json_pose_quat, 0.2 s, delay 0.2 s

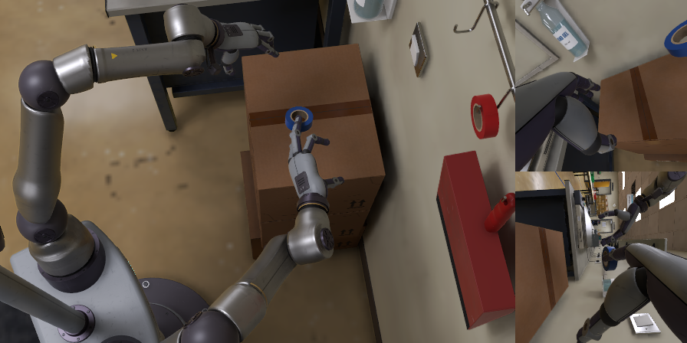R 640 21 1048, 76 32 -57, -15 94 32, 106, tips 17 -12 136, 30 131 130, 5 152 126, -14 75 133. L 593 310 1065, 1 0 -100, -100 -3 -1, 95, tips 17 -18 137, 30 -129 131, 5 -130 136, -19 -129 130. Camera 282 -422 2342, 15 34 -93, 89 -46 -2
{"right": {"position": [0.640, 0.021, 1.048], "rotation": [0.428, 0.000, 0.886, 0.180], "gripper": 0.106, "thumb": [0.017, -0.012, 0.136], "index": [0.030, 0.131, 0.130], "middle": [0.005, 0.152, 0.126], "ring": [-0.014, 0.075, 0.133]}, "left": {"position": [0.593, 0.310, 1.065], "rotation": [0.003, -0.717, 0.698, -0.001], "gripper": 0.095, "thumb": [0.017, -0.018, 0.137], "index": [0.030, -0.129, 0.131], "middle": [0.005, -0.130, 0.136], "ring": [-0.019, -0.129, 0.130]}}

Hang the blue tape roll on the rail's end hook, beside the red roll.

{"right": {"position": [0.621, -0.013, 1.134], "rotation": [0.462, 0.022, 0.884, 0.060], "thumb": [0.016, -0.012, 0.136], "index": [0.032, 0.144, 0.121], "middle": [0.005, 0.138, 0.135]}, "left": {"position": [0.562, 0.306, 1.074], "rotation": [0.001, -0.742, 0.670, 0.000], "thumb": [0.017, -0.017, 0.137], "index": [0.030, -0.130, 0.131]}}
